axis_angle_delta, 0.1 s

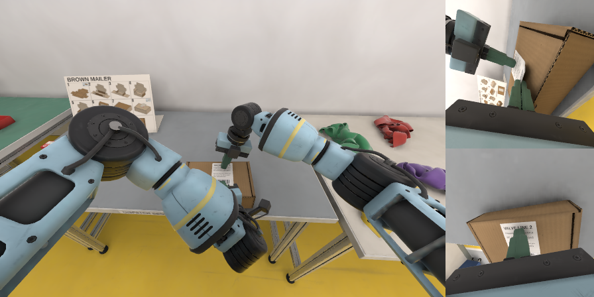R 583 -7 90, -5 31 -95, 0 -95 -31, 0. L 492 -1 91, 92 21 -34, -35 1 -94, 0. Base. Head 0 42. Camera 197 -1 517, 75 0 -67, 0 -100 0

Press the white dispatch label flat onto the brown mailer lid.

right position: 0.0 0.0 -0.6; rotation: -0.90 0.41 -0.15 0.2; gripper: 0.0
left rotation: 0.59 -0.06 0.81 0.1; gripper: 0.0
base: 0.0 0.0 0.0
